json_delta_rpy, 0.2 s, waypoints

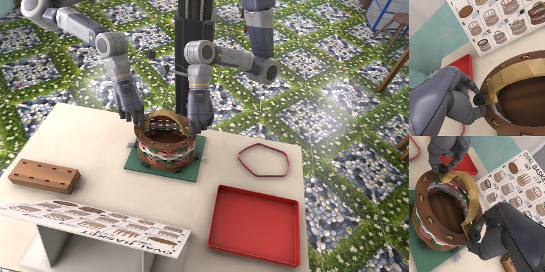R 415 -88 150, -1 0 -100, 82 58 0, 12, tips 17 28 124, 16 66 125, 7 43 65, -9 42 58, -22 40 53. L 418 93 151, 0 0 -100, -97 -24 0, 12, tips 14 -27 124, 16 -66 125, 6 -44 68, -10 -40 60, -21 -39 54. Base. Camera 977 170 813, -63 -5 -77, -16 98 7

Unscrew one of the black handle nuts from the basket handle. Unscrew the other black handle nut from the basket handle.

{"right": {"position": {"x": 2.0, "y": -0.7, "z": 0.6}, "rotation": {"roll": 0.0, "pitch": 0.0, "yaw": -23.9}, "grip": 0.14, "thumb": {"thumb_x": 0.1, "thumb_y": -1.0, "thumb_z": -0.1}, "index": {"index_x": 0.0, "index_y": 0.6, "index_z": -0.2}, "middle": {"middle_x": 0.0, "middle_y": 0.0, "middle_z": 0.1}, "ring": {"ring_x": -0.2, "ring_y": -0.3, "ring_z": -0.3}, "little": {"little_x": 0.7, "little_y": 0.6, "little_z": -0.6}}, "left": {"position": {"x": 0.9, "y": 0.2, "z": 0.6}, "rotation": {"roll": 0.1, "pitch": 0.0, "yaw": -23.3}, "grip": 0.15, "thumb": {"thumb_x": -0.2, "thumb_y": 0.9, "thumb_z": -0.1}, "index": {"index_x": 0.0, "index_y": -2.2, "index_z": 0.0}, "middle": {"middle_x": 0.0, "middle_y": 0.0, "middle_z": 0.2}, "ring": {"ring_x": -0.1, "ring_y": -0.1, "ring_z": 0.2}, "little": {"little_x": 0.8, "little_y": -0.1, "little_z": -0.2}}, "base": {"forward": 0.1, "left": 0.0, "turn_left": 0.0}}
